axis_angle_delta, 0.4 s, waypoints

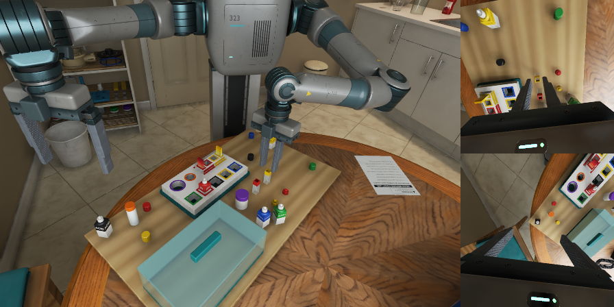R 647 -480 1014, 0 0 -100, 35 94 0, 128. L 522 -12 847, 0 0 -100, 76 65 0, 30. Camera 1129 -252 1382, -78 15 -61, 17 99 3

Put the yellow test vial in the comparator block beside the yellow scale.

right position: 0.0 0.0 0.0
left position: 0.1 0.1 -3.2; rotation: 0.37 0.04 0.93 0.6
